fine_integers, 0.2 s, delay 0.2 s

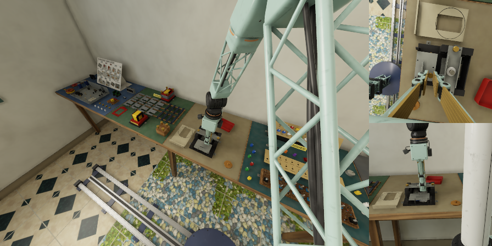R 571 347 85, -1 -2 -100, 100 0 -1, 16. Camera 51 249 782, 61 33 -72, 48 -88 0
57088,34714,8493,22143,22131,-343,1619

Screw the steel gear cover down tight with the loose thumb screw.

57831,36926,7220,22219,22200,-34,999
